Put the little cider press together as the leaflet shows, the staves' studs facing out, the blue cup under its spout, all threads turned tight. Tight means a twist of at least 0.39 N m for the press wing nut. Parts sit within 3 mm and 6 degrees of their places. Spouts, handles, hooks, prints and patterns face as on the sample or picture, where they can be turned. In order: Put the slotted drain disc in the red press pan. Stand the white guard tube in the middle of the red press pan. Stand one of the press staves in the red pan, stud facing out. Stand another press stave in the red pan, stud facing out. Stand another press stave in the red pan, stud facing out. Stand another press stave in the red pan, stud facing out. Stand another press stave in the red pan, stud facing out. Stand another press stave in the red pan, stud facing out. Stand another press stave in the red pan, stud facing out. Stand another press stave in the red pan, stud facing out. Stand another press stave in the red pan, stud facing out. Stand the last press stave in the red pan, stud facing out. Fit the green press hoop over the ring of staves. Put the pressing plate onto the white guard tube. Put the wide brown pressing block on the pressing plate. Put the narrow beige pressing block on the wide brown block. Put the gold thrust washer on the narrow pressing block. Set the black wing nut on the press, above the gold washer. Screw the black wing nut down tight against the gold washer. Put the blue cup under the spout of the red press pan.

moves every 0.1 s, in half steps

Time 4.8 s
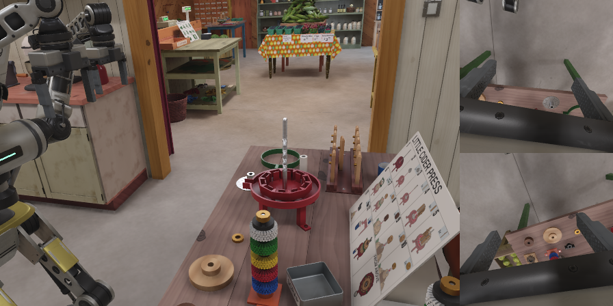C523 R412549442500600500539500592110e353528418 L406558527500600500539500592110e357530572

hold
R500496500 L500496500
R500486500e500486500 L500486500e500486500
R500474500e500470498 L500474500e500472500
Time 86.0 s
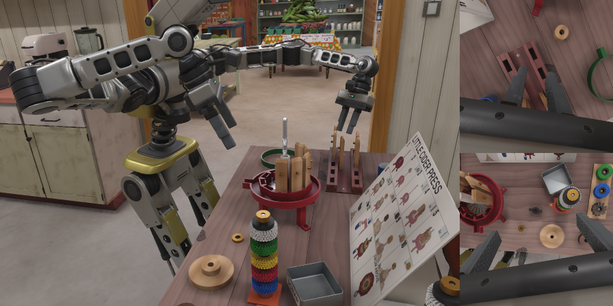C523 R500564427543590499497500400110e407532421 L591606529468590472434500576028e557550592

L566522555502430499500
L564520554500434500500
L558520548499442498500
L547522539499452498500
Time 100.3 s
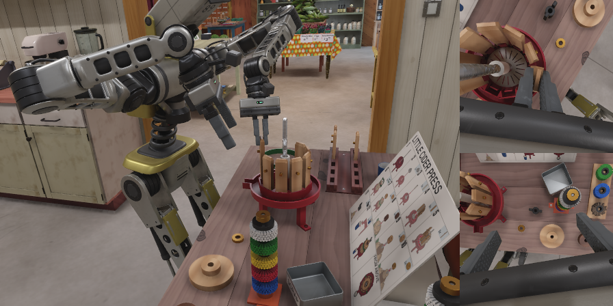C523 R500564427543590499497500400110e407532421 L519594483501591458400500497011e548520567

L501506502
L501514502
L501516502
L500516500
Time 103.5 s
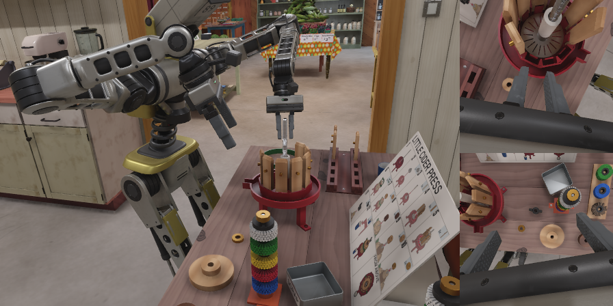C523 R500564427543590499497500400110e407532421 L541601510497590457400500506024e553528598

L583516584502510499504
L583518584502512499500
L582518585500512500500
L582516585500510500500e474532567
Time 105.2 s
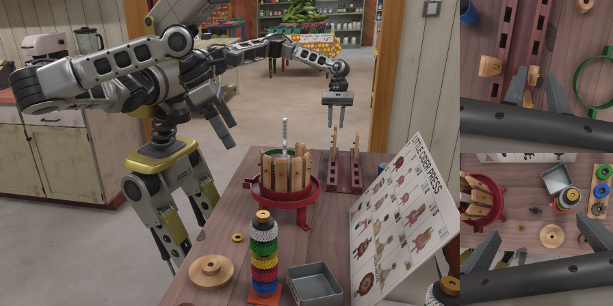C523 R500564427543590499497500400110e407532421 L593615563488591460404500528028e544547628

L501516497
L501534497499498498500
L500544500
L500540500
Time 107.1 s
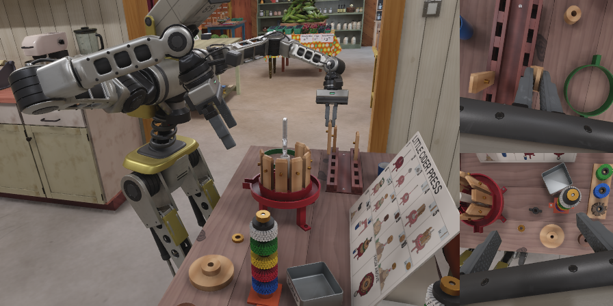C523 R500564427543590499497500400110e407532421 L584610555487591460405501531011e544545629

L414466422498510501500
L414466422498510501500
L415466424500510500500e515472469
L416466421500512500500e519466456
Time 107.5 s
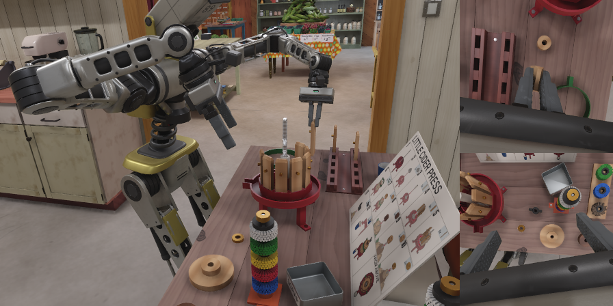C523 R500564427543590499497500400110e407532421 L565603538484591461408500538011e546540624

L414466422498512501500e520466449
L414468422498510501500
L414468422500510500500
L414472422500510500500
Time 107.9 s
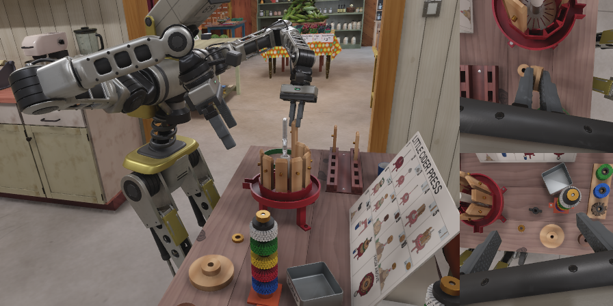C523 R500564427543591499497500400110e407532421 L546596520481591463411500546011e551533611

L413478421498510501500
L413484421498510501500e510466408
L415492424500512500500e503466405
L429498431500510500500e497476411
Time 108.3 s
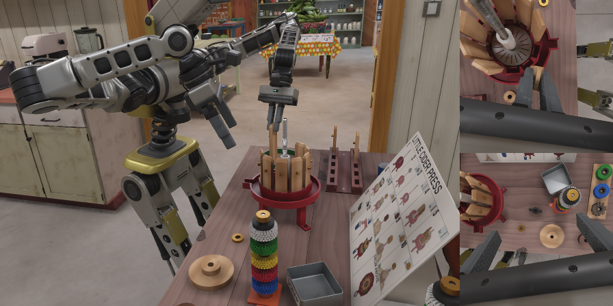C523 R500564427543590499497500400110e407532421 L526592503478591464415500553011e553525591

L450502442498506501500
L482508461498504501500
L506512480
L511508491
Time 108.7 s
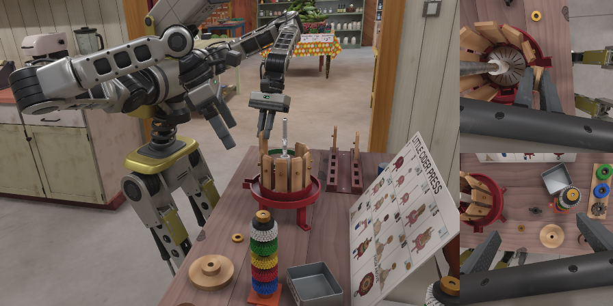C523 R500564427543590499497500400110e407532421 L521594494477591465417500556011e552525580

hold
hold
L500500500
hold
L500506500
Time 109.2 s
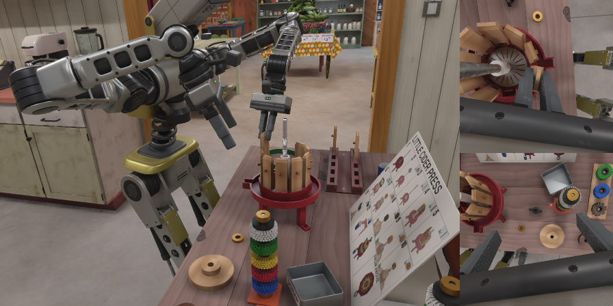C523 R500564427543590499497500400110e407532421 L521594493477591465417500556011e553526580

L500514500
L500516500
L500516500
L500516500
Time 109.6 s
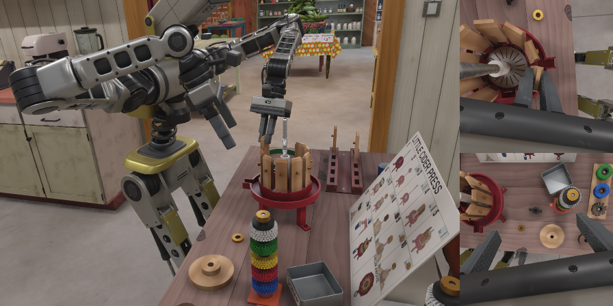C523 R500564427543590499497500400110e407532421 L521598493477591465417500556011e553527579

L500514500
L501508502
hold
hold
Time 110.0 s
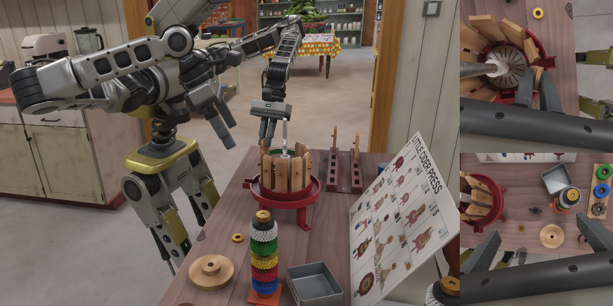C523 R500564427543590499497500400110e407532421 L521600493476591465417500556011e553528579

hold
L500508500
L500518500
L500522500
L500522500
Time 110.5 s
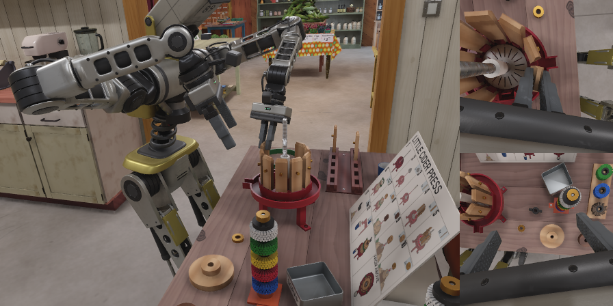C523 R500564427543590499497500400110e407532421 L521602493476591465417500556011e554529578

L500516500
L500508500
hold
L500502500500500500513
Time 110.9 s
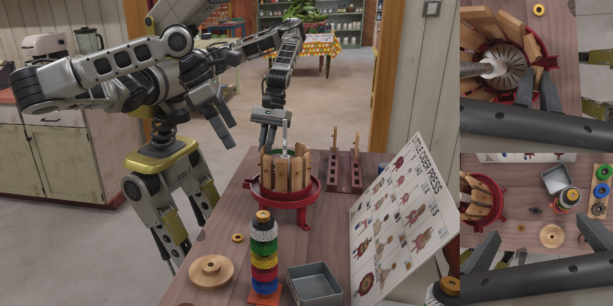C523 R500564427543590499497500400110e407532421 L521605493477591465417500556011e554530578

hold
hold
hold
L500498500
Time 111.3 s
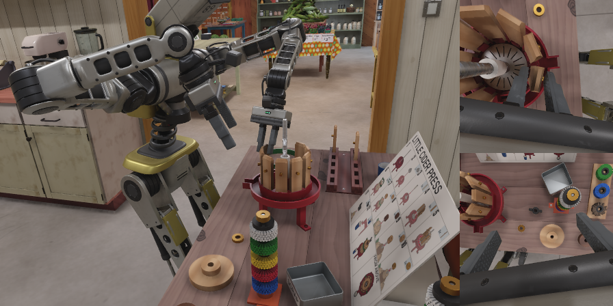C523 R500564427543590499497500400110e407532421 L521605493476591465417500556024e554530577

L503488505
L509476511
L524466523500498500500
L543464537500496500500
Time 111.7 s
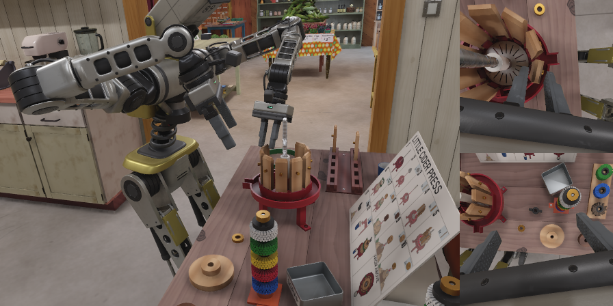C523 R500564427543590499497500400110e407532421 L524600496477591464417500555024e554529582

L568482554501494502500e501504575
L586504563501492502500e500516581
L596516567500490500500e498526578
L598518567500490500500e495530573
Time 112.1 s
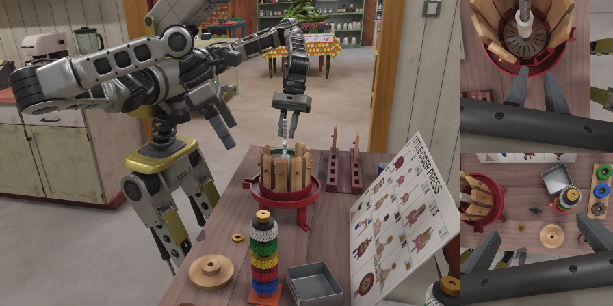C523 R500564427543590499497500400110e407532421 L542600509478590463413500550024e554532599

L600518569502490499500e491526563
L600518569502490499504
L598516567500490500500
L598516567500490500500
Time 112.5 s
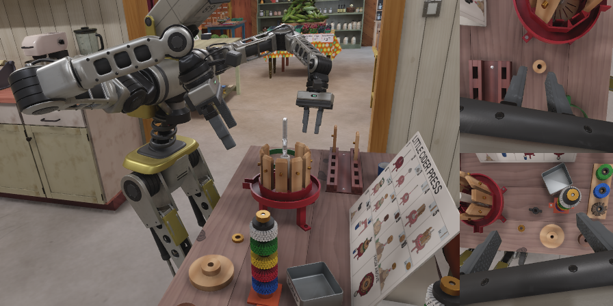C523 R500564427543590499497500400110e407532421 L564603524481590462410500543028e552539612

L600516569502490499500
L598518567502490499500e495514518
L598518567500490500500e498512508
L598518567500490500500e503516498
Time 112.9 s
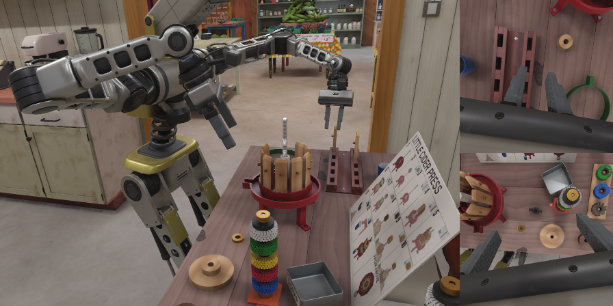C523 R500564427543590499497500400110e407532421 L586607540484590460407499536028e551543617

L598516567501490497500e506518491
L596516564501490497500e510514479
L584516555500490500500e511518474
L567518545500492500500e512522471
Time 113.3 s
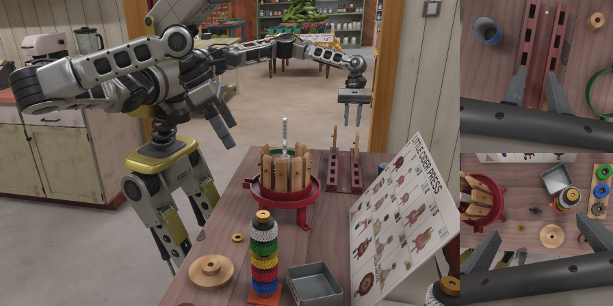C523 R500564427543590499497500400110e407532421 L606611553487590459404500530028e553547613

L542522528e510516475
L520522513502498499500
L508514505
hold
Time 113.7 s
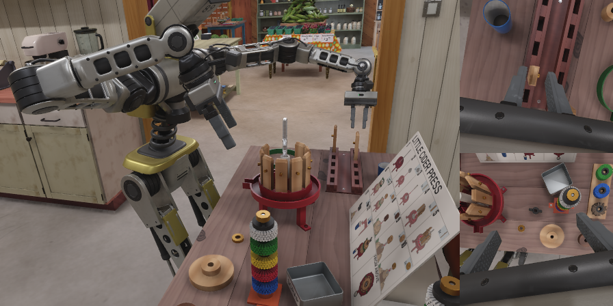C523 R500564427543590499497500400110e407532421 L612615558488590459404499528028e554550609

hold
hold
L499516498
L499534498
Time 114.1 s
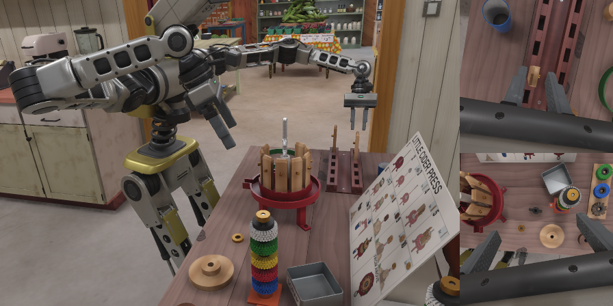C523 R500564427543590499497500400110e407532421 L612617557488591459404500527028e554550608

L500542500
L500540500
L499526498
L499510498500500500481
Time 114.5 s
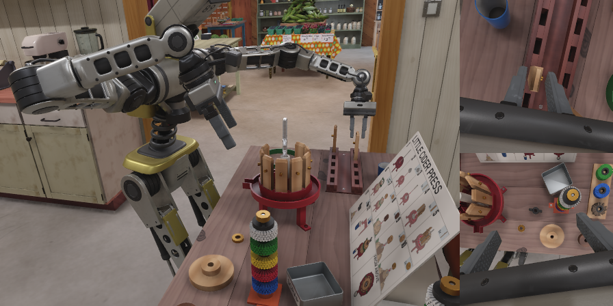C523 R500564427543590499497500400110e407532421 L612624557488591459404500527028e555554607

L500502500
hold
L500500500500500500497
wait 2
L500498500
L500488500
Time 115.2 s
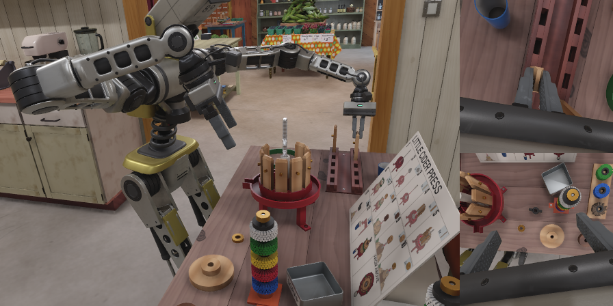C523 R500564427543590499497500400110e407532421 L612624557488591459404500527011e555554607

L500474500
L493454497500502500500
L482440488500506500500
L450450468500516500500
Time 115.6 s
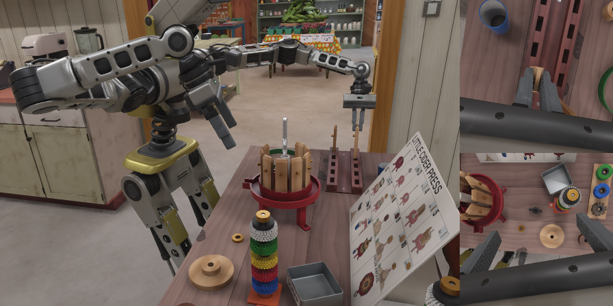C523 R500564427543590499497500400110e407532421 L610615556487591460404500529011e554550610

L420466450500526500500
L406474439500530500500
L401474435500530500500e494476509
L401474435500532500500e500476496
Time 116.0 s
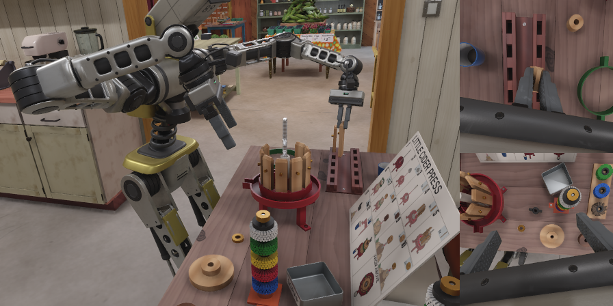C523 R500564427543590499497500400110e407532421 L593609545481591463411500546011e552544614

L401474435498532501500e501478490
L400474438499532503500
L400474438501532502500
L401474435500532500500
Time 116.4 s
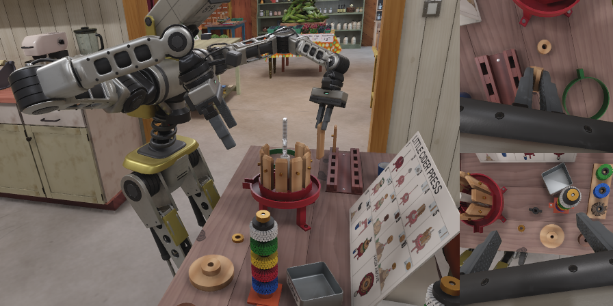C523 R500564427543590499497500400110e407532421 L569603530471591470427500569011e553540610

L402474437500532500500
L403474439498532501500e510480449
L402474437498532501500e507474438
L403474439500530500500
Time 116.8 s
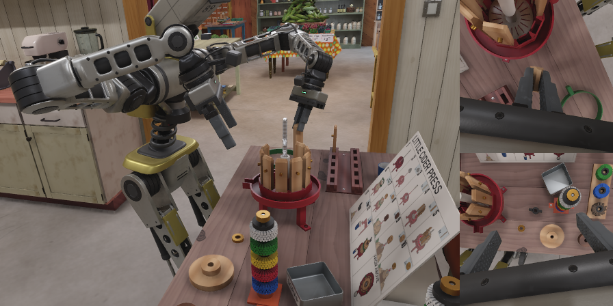C523 R500564427543590499497500400110e407532421 L547597516465591477446500584011e555535598

L409476440500530500500
L424482445499526503500
L442490452499520503500
L471500462
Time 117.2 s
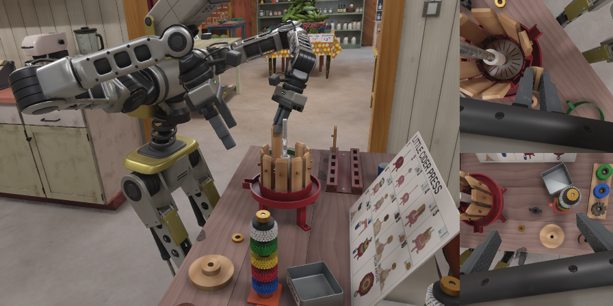C523 R500564427543590499497500400110e407532421 L531593505461591484462500593011e555533583

L494508473500504500500
L503508486
hold
hold
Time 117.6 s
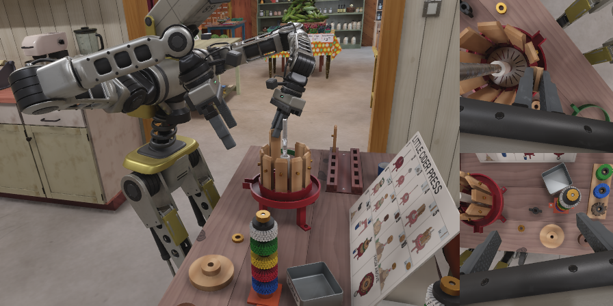C523 R500564427543590499497500400110e407532421 L529594500460591486466500594011e555534579

hold
L501506502
L501512502
L500516500
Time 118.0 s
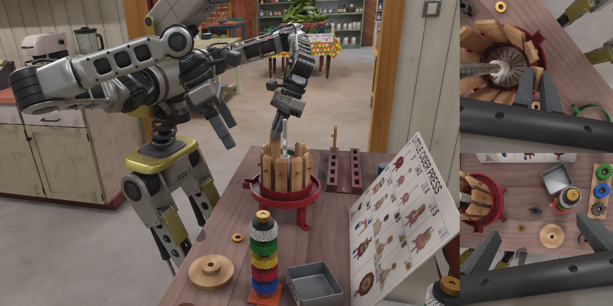C523 R500564427543590499497500400110e407532421 L529596500460591486466500594011e555534579

L500518500
L500516500
L500512500
L500508500
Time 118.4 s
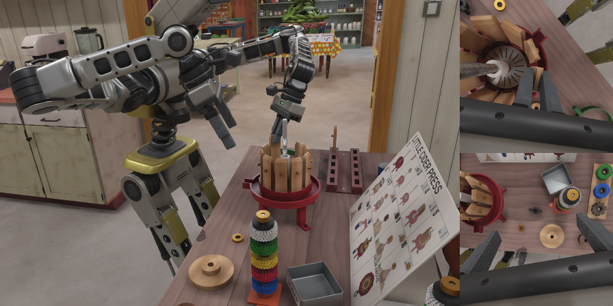C523 R500564427543590499497500400110e407532421 L529599500460591486466500594011e556536579

Le498492501
hold
hold
L502510499
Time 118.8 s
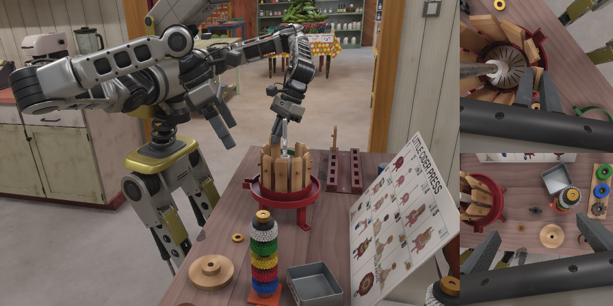C523 R500564427543590499497500400110e407532421 L529600500460591486466500594011e555535578

L502518499
L500522500
L500522500
L500516500
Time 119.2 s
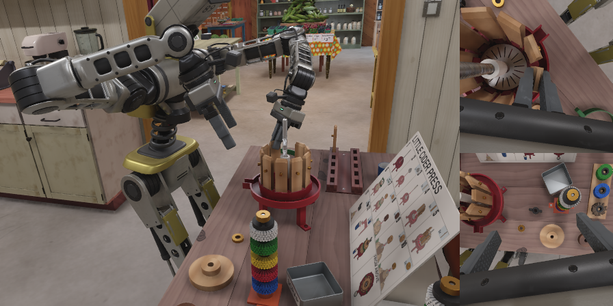C523 R500564427543590499497500400110e407532421 L529605500460591486466500594011e556538578

L502508499
hold
L500504500500500500513
hold
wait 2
